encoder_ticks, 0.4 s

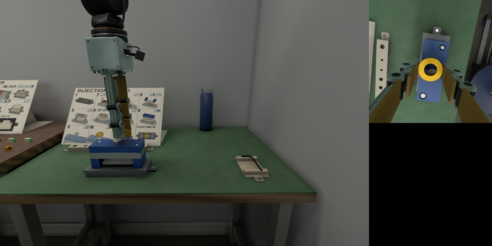R joints 27 38 118 -2 23 65, 624 -310 926, 1 -2 -100, -100 2 -1, 48. Torso joints 167. Base. Camera 97 -494 1089, 96 -1 -28, -1 -100 -1
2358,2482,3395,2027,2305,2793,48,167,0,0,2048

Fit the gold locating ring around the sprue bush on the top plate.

2348,2480,3407,2042,2306,2790,46,167,0,0,2048
